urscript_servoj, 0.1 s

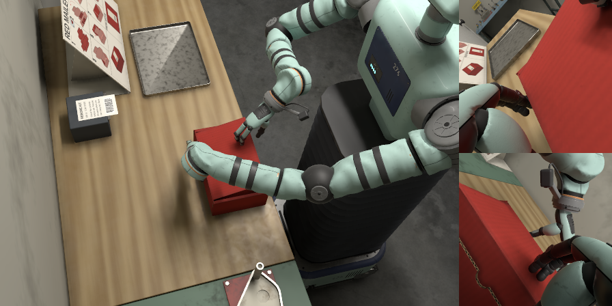R joints 37 30 -55 127 42 -108 93, 392 -35 115, 15 4 -99, 95 28 16, 45, tips 12 11 105, 18 69 106, 4 68 105. L joints 59 6 -25 45 89 -89 -35, 547 -15 59, -4 0 -100, -6 100 0, 81, tips 13 11 103, 18 -90 104, 4 -90 105. Torso joints 322. Base. Camera 689 661 1216, -17 -51 -85, -97 23 6
servoj([0.6406, 0.5276, -0.9657, 2.2233, 0.7324, -1.8885, 1.6253]) # right
rq_move(114) # right
set_thumb([0.012, 0.011, 0.105]) # right
set_index([0.018, 0.069, 0.106]) # right
set_middle([0.004, 0.068, 0.105]) # right
servoj([1.0240, 0.1021, -0.4411, 0.7915, 1.5528, -1.5493, -0.6106]) # left
rq_move(0) # left
set_thumb([0.013, 0.011, 0.103]) # left
set_index([0.018, -0.090, 0.104]) # left
set_middle([0.004, -0.090, 0.105]) # left
set_torso([0.322])
set_base([0.000, 0.000, 0.0000])

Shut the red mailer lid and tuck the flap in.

servoj([0.6406, 0.4929, -0.9487, 2.2023, 0.8199, -1.9692, 1.6442]) # right
rq_move(111) # right
set_thumb([0.012, 0.010, 0.105]) # right
set_index([0.017, 0.065, 0.105]) # right
set_middle([0.004, 0.070, 0.105]) # right
